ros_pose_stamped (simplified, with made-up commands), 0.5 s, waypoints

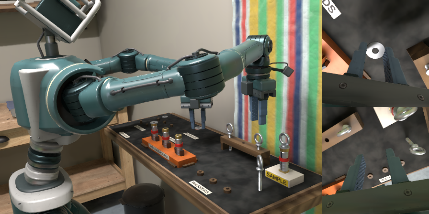R 512 -353 188, 0 0 -100, -26 -97 0, 34. L 499 -61 97, 1 0 -100, 70 -71 1, 27. Base. Camera -151 -1025 484, 44 86 -25, 88 -48 -8
right_pose: {position: {x: 0.5124, y: -0.3526, z: 0.1875}, orientation: {x: 0.991, y: -0.132, z: -0.001, w: 0.001}}
right_gripper: {position: 0.0345}
left_pose: {position: {x: 0.4991, y: -0.0605, z: 0.0965}, orientation: {x: 0.925, y: 0.379, z: 0.007, w: 0.002}}
left_gripper: {position: 0.0275}
base: {forward: 0.0000, left: 0.0000, turn_left: 0.000}

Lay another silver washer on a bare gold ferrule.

left_pose: {position: {x: 0.3919, y: -0.0369, z: 0.1383}, orientation: {x: 0.925, y: 0.380, z: 0.003, w: 0.001}}
left_gripper: {position: 0.0261}
base: {forward: -0.0002, left: 0.0002, turn_left: 0.000}
